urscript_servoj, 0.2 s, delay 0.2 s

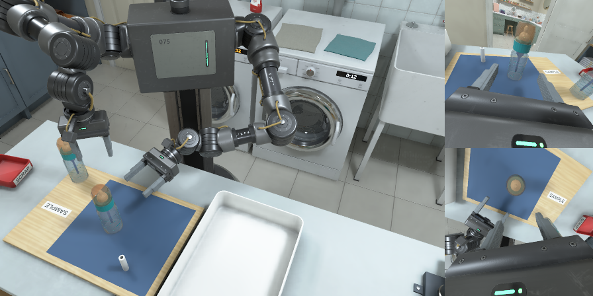R joints 133 27 -126 95 -73 36 -34, 541 -267 266, 1 0 -100, 9 -100 0, 68. L joints 64 8 -99 103 19 -43 -119, 533 -181 114, 62 -77 -18, -78 -63 0, 82. Torso joints 718. Base. Camera 1243 -17 920, -71 9 -69, 14 99 -1
servoj([2.3296, 0.4679, -2.1973, 1.6582, -1.2822, 0.6299, -0.5864]) # right
rq_move(98) # right
servoj([1.1107, 0.1476, -1.7196, 1.7966, 0.3359, -0.7513, -2.0846]) # left
rq_move(64) # left
set_torso([0.718])
set_base([0.000, 0.000, 0.0000])

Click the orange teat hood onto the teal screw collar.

servoj([2.3357, 0.4660, -2.2036, 1.6590, -1.2779, 0.6375, -0.5864]) # right
servoj([1.1101, 0.1464, -1.7198, 1.7944, 0.3362, -0.7492, -2.0846]) # left
set_base([0.000, 0.000, -0.0002])
